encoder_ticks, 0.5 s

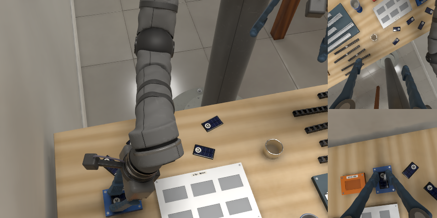R joints 40 6 -6 73 114 137 21, 640 -349 28, 9 -36 -93, -97 -23 0, 20. L joints 109 19 -90 111 -106 108 -150, 395 -2 285, 0 0 -100, -46 -89 0, 124. Camera 876 -246 766, -54 0 -84, -2 100 1
2507,2117,1983,2880,3350,3609,2283,20,3286,2266,1020,3316,843,3277,346,124

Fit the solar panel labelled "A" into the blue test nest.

2509,2118,1990,2872,3357,3595,2287,20,3286,2266,1019,3315,843,3277,346,124
